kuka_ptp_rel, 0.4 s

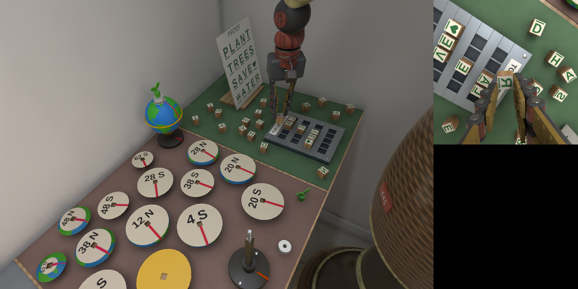R joints 38 20 52 87 1 21 38, 423 -302 93, 1 0 -100, 97 23 1, 21. Torso joints 375. Base. Camera 438 338 602, 21 -66 -72, -97 -21 -8

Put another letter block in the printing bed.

PTP_REL {A1 7.59, A2 -2.28, A3 2.45, A4 4.06, A5 -0.08, A6 -4.09, A7 20.86}
GRIP(13.4)
